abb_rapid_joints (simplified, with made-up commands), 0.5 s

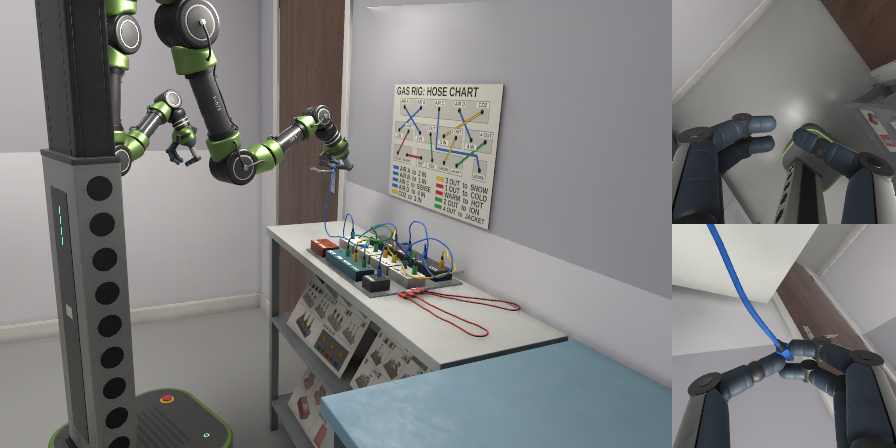R joints -2 14 104 -11 -77 -89, 679 -150 1084, 54 51 -67, -37 86 35, 0, tips 0 -7 128, 12 13 132, -12 1 128. L joints 26 -14 141 27 -109 100, 358 341 1058, 11 33 -94, 48 -84 -24, 16, tips 0 17 130, 12 -16 131, -12 -16 130. Torso joints 743. Base. Camera -594 -1443 1334, 68 69 -24, 72 -70 3
T_ROB_R: MoveAbsJ [-2.3,14.3,103.6,-11.2,-76.8,-88.9], v10, fine, tool0;
T_ROB_R: g_MoveTo 0.0;
T_ROB_R: Set_thumb [0.0,-7.3,128.1];
T_ROB_R: Set_index [11.5,12.5,131.8];
T_ROB_R: Set_middle [-11.5,1.4,127.5];
T_ROB_L: MoveAbsJ [25.9,-14.2,140.6,27.2,-109.5,100.1], v10, fine, tool0;
T_ROB_L: g_MoveTo 16.1;
T_ROB_L: Set_thumb [0.0,17.1,129.8];
T_ROB_L: Set_index [11.5,-16.0,130.7];
T_ROB_L: Set_middle [-11.5,-16.1,130.5];
Set_torso [743.4];
Set_base [0.0,0.0,0.0];

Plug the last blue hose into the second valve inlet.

T_ROB_R: MoveAbsJ [2.7,14.3,118.6,-1.8,-88.1,-98.0], v200, fine, tool0;
T_ROB_R: g_MoveTo 0.3;
T_ROB_R: Set_thumb [0.0,-1.3,124.3];
T_ROB_R: Set_index [11.5,-0.7,123.5];
T_ROB_R: Set_middle [-11.5,-0.6,126.5];
T_ROB_L: Set_thumb [0.0,17.6,130.0];
T_ROB_L: Set_index [11.5,-15.5,131.1];
T_ROB_L: Set_middle [-11.5,-15.3,130.9];
